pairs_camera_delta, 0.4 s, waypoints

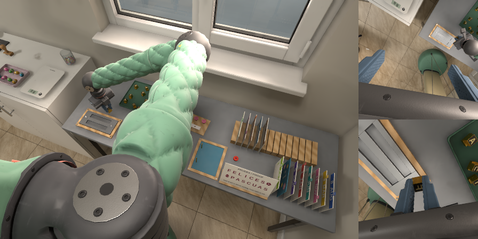R -372 -58 1132, 5 52 85, 68 -64 35, 15. L -701 -378 694, 4 52 85, 100 4 -7, 110. Base. Camera 1783, -4 -52 -85

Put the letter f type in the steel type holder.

R: position x=-23 y=+37 z=+18 rotation rx=-1.0 ry=-10.5 rz=-17.4 grip=-15 | L: position x=+0 y=+0 z=+0 rotation rx=+0.1 ry=+0.0 rz=+0.0 | base forward=+0 left=+0 turn_left=+0.0
